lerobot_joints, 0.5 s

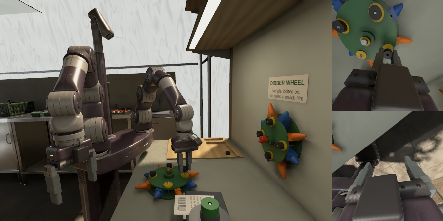R joints 52 -19 41 108 0 49 -52, 230 -402 147, 1 0 -100, 0 -100 0, 94. L joints -36 33 13 87 0 48 166, 424 -73 76, -1 0 -100, 76 65 -1, 25. Torso joints 611. Base. Camera 634 -662 403, -43 89 -15, 90 43 -4
{"right_j1.pos": 51.6, "right_j2.pos": -18.9, "right_j3.pos": 40.8, "right_j4.pos": 108.1, "right_j5.pos": 0.2, "right_j6.pos": 49.5, "right_j7.pos": -51.8, "right_grip.pos": 100, "left_j1.pos": -35.6, "left_j2.pos": 32.8, "left_j3.pos": 12.5, "left_j4.pos": 86.5, "left_j5.pos": 0.3, "left_j6.pos": 48.4, "left_j7.pos": 166.1, "left_grip.pos": 26, "t1.pos": 610.8, "forward.pos": 0.0, "left.pos": 0.0, "turn_left.pos": 0.0}

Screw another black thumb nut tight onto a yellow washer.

{"right_j1.pos": 51.6, "right_j2.pos": -18.9, "right_j3.pos": 40.9, "right_j4.pos": 108.1, "right_j5.pos": 0.2, "right_j6.pos": 49.5, "right_j7.pos": -51.8, "right_grip.pos": 100, "left_j1.pos": -35.6, "left_j2.pos": 33.1, "left_j3.pos": 13.0, "left_j4.pos": 86.7, "left_j5.pos": 0.3, "left_j6.pos": 47.5, "left_j7.pos": 166.1, "left_grip.pos": 0, "t1.pos": 610.8, "forward.pos": 0.0, "left.pos": -0.1, "turn_left.pos": 0.0}
